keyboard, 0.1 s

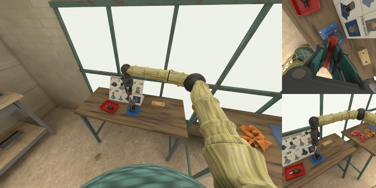R -113 559 684, 0 100 0, 86 0 52, 14. Camera 827, 0 64 76, 100 0 0

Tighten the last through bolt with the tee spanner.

> x14
